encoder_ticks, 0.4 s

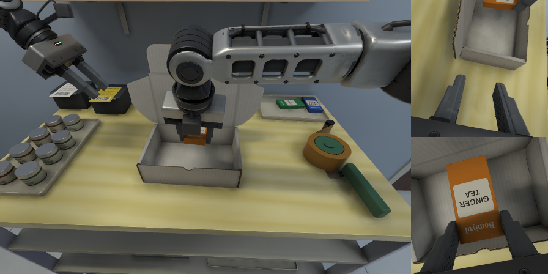R joints 101 13 -93 99 83 -85 -88, 447 23 129, 31 3 -95, -9 -99 -5, 51. L joints 99 47 -87 60 128 -94 -77, 532 260 206, -6 -61 -79, -100 8 1, 36. Torso joints 308. Base. Head 0 41. Camera 124 0 409, 75 0 -66, 0 -100 0
3196,2192,986,3169,2987,1083,1048,51,3172,2588,1055,2727,3506,975,1177,36,308,0,0,2048,2047,2518

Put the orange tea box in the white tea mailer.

3136,2020,940,2994,2939,1137,1056,49,3173,2588,1056,2727,3507,974,1178,36,307,0,0,2048,2047,2518
